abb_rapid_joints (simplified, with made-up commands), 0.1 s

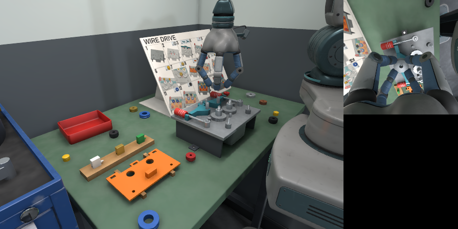R joints 72 -89 -3 124 1 59 -95, 386 -76 151, 0 -1 -100, -37 93 -1, 33, tips 0 -26 156, 27 0 157, 0 27 157, -25 0 157. Torso joints 572. Base. Camera 133 524 364, 52 -72 -45, -82 -58 -1
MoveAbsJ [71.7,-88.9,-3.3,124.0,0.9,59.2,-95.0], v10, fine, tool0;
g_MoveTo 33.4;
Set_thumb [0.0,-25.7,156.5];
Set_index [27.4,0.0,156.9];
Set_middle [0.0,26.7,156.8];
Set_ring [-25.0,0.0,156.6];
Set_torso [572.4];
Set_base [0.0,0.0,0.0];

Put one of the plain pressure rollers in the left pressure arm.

MoveAbsJ [66.1,-92.5,-2.3,124.7,-0.1,57.7,-85.1], v300, fine, tool0;
g_MoveTo 18.6;
Set_thumb [0.0,-15.6,152.3];
Set_index [11.7,0.0,150.2];
Set_middle [0.0,11.7,150.2];
Set_ring [-10.9,0.0,150.3];
